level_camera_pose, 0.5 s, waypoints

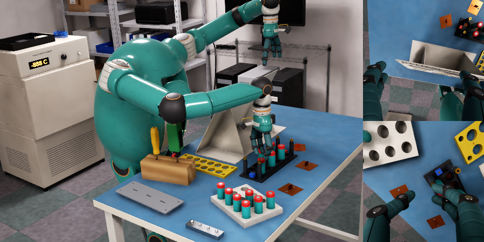R 222 677 1422, 1 100 2, -31 -1 95, 29, tips 0 -24 146, 12 22 147, -12 22 147. L 335 460 1870, 0 100 0, -50 0 -86, 126, tips 0 75 145, 12 -74 147, -12 -74 147. Base. Camera 793, -3 35 93, 100 8 0
R556669606501600502469499595029t500500500i500500500m500500500 L584615718500600500450500414126t500500500i500500500m500500500 B500500500

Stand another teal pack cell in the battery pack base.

R553672561499600500469500595029 L584615717
